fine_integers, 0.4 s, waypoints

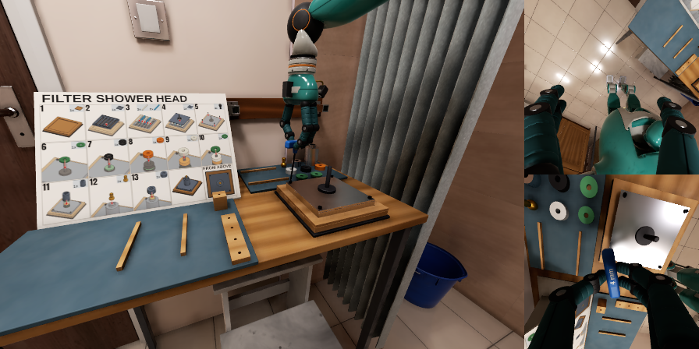R 386 -485 152, 1 1 -100, -95 30 -1, 10, tips 0 -14 145, 12 13 146, -12 15 146. L 342 184 389, 0 -7 -100, 4 -100 7, 126, tips 0 75 145, 12 -74 147, -12 -74 147. Base. Head -52 22. Camera 165 -73 250, 58 -73 -37, -78 -62 0
38550,-48505,15238,-18517,25215,21,1031,0,-1373,14509,1152,1264,14637,-1151,1471,14599,34173,18412,38885,30684,660,-50,12610,0,7514,14544,1151,-7404,14656,-1152,-7404,14655,0,0,0,-9002,3828

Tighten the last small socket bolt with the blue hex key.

38472,-48419,15145,-15891,26941,135,0,0,566,13607,1152,-35,14132,-1151,-505,13734,34156,18388,38907,30683,660,-49,12610,0,7514,14544,1152,-7404,14656,-1151,-7404,14655,5,-4,-2,-8995,3827
